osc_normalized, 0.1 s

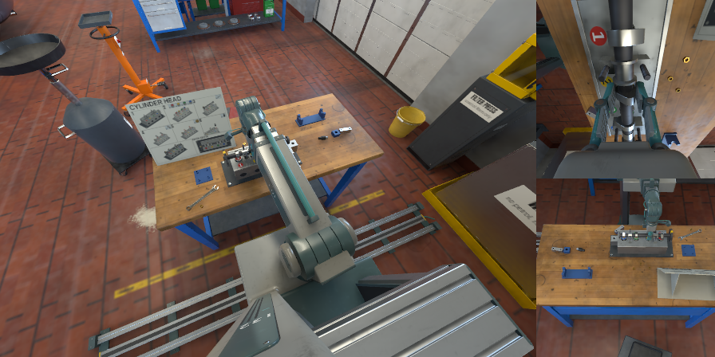R 539 34 129, 0 0 -100, 100 1 0, 31. Base. Head -20 60. Camera 19 147 777, 47 -17 -87, -34 -94 0

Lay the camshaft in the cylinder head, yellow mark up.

[0.000, 0.002, -0.013, 0.000, 0.000, 0.000, 0.55, 0.000, 0.000, 0.000, 0.000, 0.000]
